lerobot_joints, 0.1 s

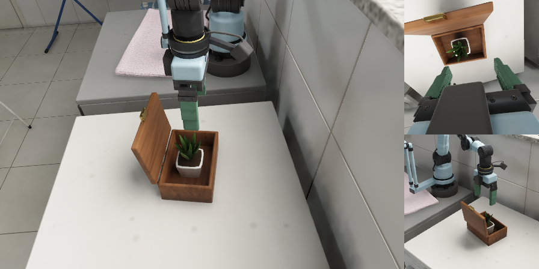R joints 15 16 105 0 90 86, 398 -108 171, 0 0 -100, -98 19 0, 92. Camera 847 -103 555, -69 1 -72, 6 100 -5
{"j1.pos": 15.2, "j2.pos": 16.4, "j3.pos": 105.1, "j4.pos": -0.2, "j5.pos": 90.0, "j6.pos": 85.5, "grip.pos": 98}

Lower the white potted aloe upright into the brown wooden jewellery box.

{"j1.pos": 14.9, "j2.pos": 15.1, "j3.pos": 104.0, "j4.pos": -0.1, "j5.pos": 90.1, "j6.pos": 85.8, "grip.pos": 98}
